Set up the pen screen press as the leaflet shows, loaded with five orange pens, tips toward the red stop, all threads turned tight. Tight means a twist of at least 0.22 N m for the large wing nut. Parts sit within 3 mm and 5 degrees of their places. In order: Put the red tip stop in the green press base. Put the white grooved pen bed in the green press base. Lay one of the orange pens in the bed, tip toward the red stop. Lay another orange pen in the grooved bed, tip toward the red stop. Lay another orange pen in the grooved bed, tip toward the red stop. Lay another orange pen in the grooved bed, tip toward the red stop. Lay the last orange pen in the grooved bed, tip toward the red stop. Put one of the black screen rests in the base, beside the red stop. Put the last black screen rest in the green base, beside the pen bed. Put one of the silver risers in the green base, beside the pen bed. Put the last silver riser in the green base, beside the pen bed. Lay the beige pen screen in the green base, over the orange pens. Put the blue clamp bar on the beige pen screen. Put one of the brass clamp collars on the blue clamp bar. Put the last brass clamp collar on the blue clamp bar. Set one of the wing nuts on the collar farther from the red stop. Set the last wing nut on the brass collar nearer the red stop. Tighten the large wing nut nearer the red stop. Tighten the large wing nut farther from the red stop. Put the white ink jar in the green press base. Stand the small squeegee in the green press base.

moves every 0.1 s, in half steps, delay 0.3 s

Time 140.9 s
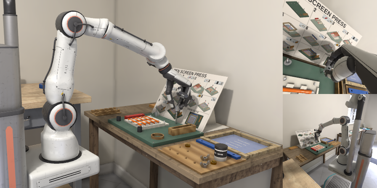C511 R546584617500600501595500531016t522546676i534581678m509585678r485561580l469559572e431490551

R500540498
R500540500
R500540500
R498540498
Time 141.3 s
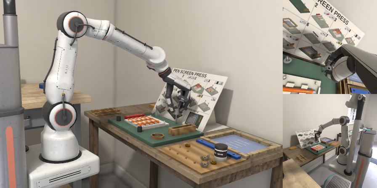C511 R546589616499600501595500531016t522546676i534581678m509585678r485561580l469559572e432491551

R498532498
R500518498
hold
R498500498
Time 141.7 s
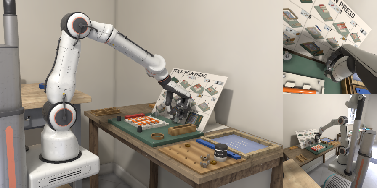C511 R546598616499600501595501531016t522546677i534581677m509585678r485561580l469559572e435491553

hold
hold
hold
hold
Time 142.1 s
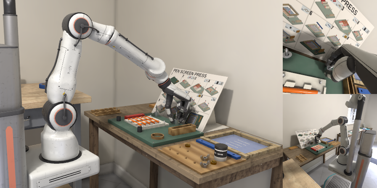C511 R546601616500600501595500531016t522546677i534581677m509585678r485561580l469559572e436491554

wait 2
R500498496
hold
R498498498
Rt500509498m499495498
Rt500505499i499498500m500497499
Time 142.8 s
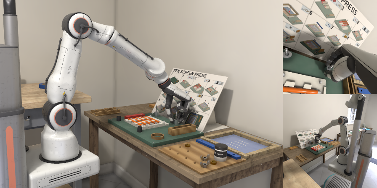C511 R546601616500600501595500531016t522546677i534581678m509585678r485561580l469559572e436491554

Rt500499500i500499500m501500500
Ri500501500m501501500
Rt500498500i500502500m500502500
Rt500498500i500503500m499502500
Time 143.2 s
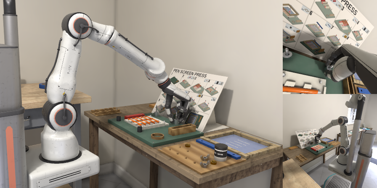C511 R546601616500600501595500531016t522546677i534582678m509585678r485561580l469559572e436491554

Rt500497500i500503500m500503500
Rt500496500i500508500m500505500r500497504l501497503
Rt500498500r501496505l500498504
Rr500497509l501497508
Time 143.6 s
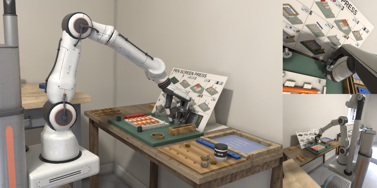C511 R546601616500600501595500531021t522543677i534584678m509587678r485561580l469559572e436491554

Ri500502500r500499506l501500505
R500492498l501500503
R500478498r500500503l501500502
R496456496r500500503l500500502
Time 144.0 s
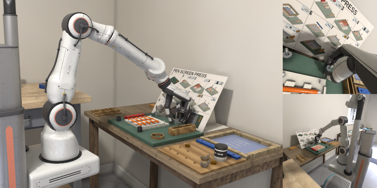C511 R546601616500600501595500531030t522540677i534591678m509592678r486557587l469556578e436491554

R489430493r500500503l500500502
R475416484r500500503l500500503
R460418473
R447426466
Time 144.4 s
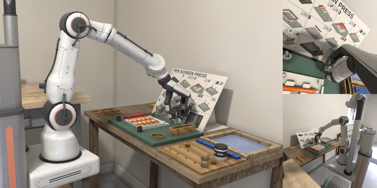C511 R545595615500600501595500531030t522540677i534592678m509592678r486557591l469556582e434491552

R441436462l501499501
R445454466
R462472475
R479486484
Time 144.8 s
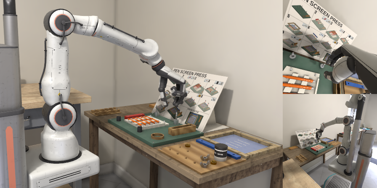C511 R538580611500600501595499531030t522540677i534592678m509592678r486557593l469556584e421489545

R491494493
hold
hold
R500500500
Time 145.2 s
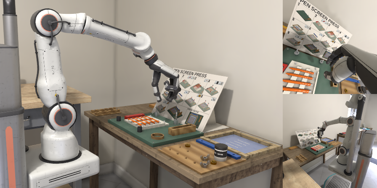C511 R529572605500600501595499531030t522540677i534592678m509592678r486557594l470555585e411490539

hold
B501500500
B508498500
B518496500
B522496500
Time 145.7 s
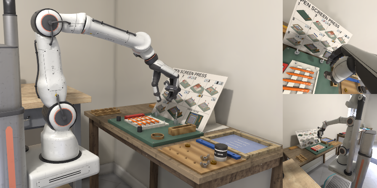C511 R529572605500600501595500531030t522540677i534592678m509592678r486557594l470555585e411490539

B515498500
hold
hold
hold
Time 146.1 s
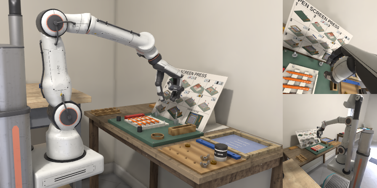C511 R534572608500600501595500531030t522540677i534592678m509592678r486557594l470555585e416490542

hold
hold
hold
Ri500501500
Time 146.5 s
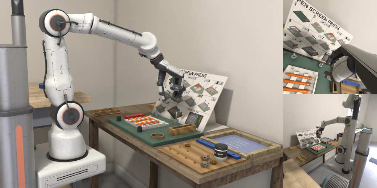C511 R535572609500600501595500531030t522540677i534592678m509592678r486557594l470555585e417490543

Rt499492502i499512503m499493495
Rt499473503i497528504m498475474
Rt500456501i491546500m498472451
Rt501455497i492542496m500481444
Rt501469495i492528494m501495462
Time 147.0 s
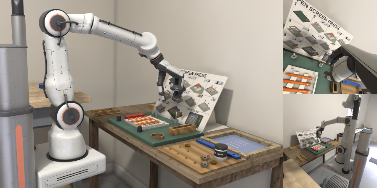C511 R535572609500600501595500531036t521536678i533599680m509587675r486557594l470555585e417490543

Ri495511496m501498481
Rm501498491
Rm501500492
hold
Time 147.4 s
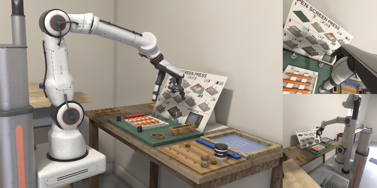C511 R535572609500600501595500531096t522487676i524646677m508563615r486557594l470555585e417490543

hold
hold
hold
R500494500t500511502i500497500
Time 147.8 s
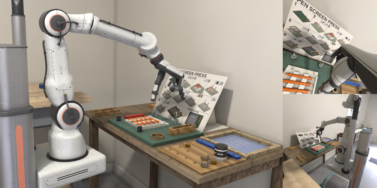C511 R535572609500600501595500531097t522485675i522643678m509562605r486557594l470555585e417490543

R500490498t500516502i500492500
R503488492t500516501i500492500
R509492485500498500500t500511500i500494499
R518500477t499510500i499493499
R526508468500496498500t499512500i499491500
R535512461502496498500t500511500i500490500
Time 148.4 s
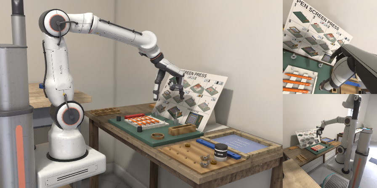C511 R535571608500600501595500531077t522499677i522634679m509562605r486557594l470555585e417490543

R543516459502496498500t500509500i500490500
R547518460500496498500t500508498i500491499
R547518462500494496500t500508493i500490495
R547518464502494496500t500510487i500488487
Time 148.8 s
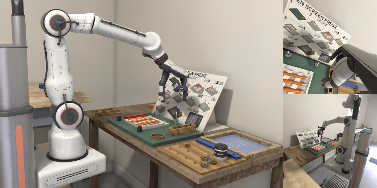C511 R541572602500600501594499534059t521513677i521624679m509562605r486557594l470555585e418490545

R550518466502496496500t501508486i502487479
R552518468500496498500t500503493i502489484
R554518472500496498500t501505490i502490492
R554520472502496496500t502510492i501491498
